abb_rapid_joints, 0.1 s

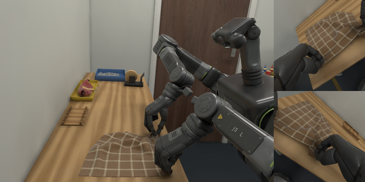R joints 139 26 -104 129 -102 72 -78, 431 -15 825, -9 7 -99, 99 12 -8, 0, tips 16 41 123, 23 55 125, 5 54 124, -10 43 56, -22 42 51. L joints 121 66 -86 140 77 -80 73, 428 190 824, -9 -9 -99, -99 9 8, 0, tips 15 -47 121, 24 -50 124, 5 -46 121, -10 -43 56, -22 -42 51. Torso joints 98. Base. Camera 578 722 1231, -8 -95 -32, -100 7 6
T_ROB_R: MoveAbsJ [139.4,26.2,-104.0,129.4,-101.7,72.0,-78.3], vmax, fine, tool0;
T_ROB_R: g_MoveTo 0.0;
T_ROB_R: Set_thumb [15.6,40.7,123.3];
T_ROB_R: Set_index [22.7,54.7,125.3];
T_ROB_R: Set_middle [4.5,54.2,124.4];
T_ROB_R: Set_ring [-10.4,42.6,56.1];
T_ROB_R: Set_little [-21.9,42.1,51.3];
T_ROB_L: MoveAbsJ [121.1,66.2,-85.9,140.1,76.8,-80.4,72.6], vmax, fine, tool0;
T_ROB_L: g_MoveTo 0.0;
T_ROB_L: Set_thumb [15.3,-46.9,120.7];
T_ROB_L: Set_index [24.3,-50.0,124.2];
T_ROB_L: Set_middle [4.9,-46.1,121.1];
T_ROB_L: Set_ring [-10.2,-43.0,55.6];
T_ROB_L: Set_little [-22.2,-42.2,51.1];
Set_torso [97.8];
Set_base [0.0,0.0,0.0];

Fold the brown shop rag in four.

T_ROB_R: MoveAbsJ [139.1,26.3,-103.9,129.8,-101.4,71.9,-78.5], vmax, fine, tool0;
T_ROB_R: Set_thumb [18.7,65.3,111.9];
T_ROB_R: Set_index [20.5,41.7,119.9];
T_ROB_R: Set_middle [5.5,42.3,118.8];
T_ROB_R: Set_ring [-10.7,42.8,55.9];
T_ROB_R: Set_little [-21.2,41.3,51.8];
T_ROB_L: MoveAbsJ [121.1,66.3,-85.8,140.7,76.9,-80.9,72.8], vmax, fine, tool0;
T_ROB_L: Set_thumb [18.5,-63.0,112.8];
T_ROB_L: Set_index [20.5,-39.2,119.0];
T_ROB_L: Set_middle [5.3,-42.2,118.2];
T_ROB_L: Set_ring [-10.3,-43.2,55.3];
T_ROB_L: Set_little [-21.5,-41.4,51.8];
Set_base [0.0,-0.1,0.0];
